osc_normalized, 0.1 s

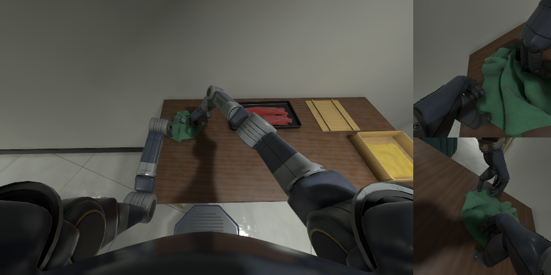R 596 35 20, -10 -18 -98, 12 97 -20, 42, tips 15 18 124, 21 75 125, 4 74 125, -13 76 122, -28 78 110. L 566 211 15, 2 -3 -100, -95 -31 -1, 42, tips 15 -18 124, 21 -75 126, 4 -76 125, -12 -77 122, -27 -79 110. Base. Head 0 57. Camera 103 1 673, 54 0 -84, 0 -100 0

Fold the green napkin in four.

[0.000, -0.003, -0.002, 0.000, 0.000, 0.000, 0.13, 0.000, 0.000, 0.000, 0.000, 0.000, 0.000, 0.000, 0.000, 0.000, 0.000, 0.000, 0.000, 0.000, 0.000, 0.000, 0.000, 0.000, 0.000, 0.000, 0.000, 0.000, 0.09, 0.000, 0.007, -0.001, 0.000, 0.000, 0.000, 0.000, 0.000, 0.000, 0.000, 0.000, 0.000, 0.000, 0.000, 0.000, 0.000, 0.000, 0.000, 0.000, 0.000]
